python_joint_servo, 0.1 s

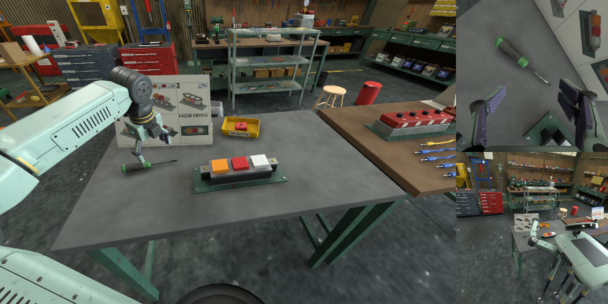R joints -74 108 78 101 82 88 -82, 736 191 114, 24 10 -96, 78 -62 13, 95. Torso joints 616. Base. Head -7 40. Camera 240 -10 496, 76 -9 -64, -11 -99 0
arm.servo_j([-1.290, 1.878, 1.363, 1.767, 1.436, 1.541, -1.435])
arm.gripper.move(0.095)
torso.move(0.616)
base.move(0.000, 0.000, 0.000)
head.move(-0.115, 0.700)

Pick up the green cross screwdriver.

arm.servo_j([-1.276, 1.882, 1.400, 1.652, 1.401, 1.575, -1.588])
